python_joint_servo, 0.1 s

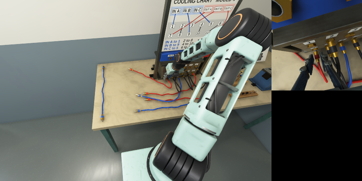R joints 46 47 26 99 -24 17 -9, 604 -231 60, 41 -1 -91, -1 -100 0, 25. Torso joints 409. Base. Head -9 50. Camera -4 123 690, 63 -10 -77, -16 -99 0
arm.servo_j([0.800, 0.813, 0.456, 1.725, -0.412, 0.303, -0.154])
arm.gripper.move(0.025)
torso.move(0.409)
base.move(0.000, 0.000, 0.000)
head.move(-0.162, 0.881)

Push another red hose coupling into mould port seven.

arm.servo_j([0.824, 0.798, 0.460, 1.768, -0.414, 0.284, -0.166])
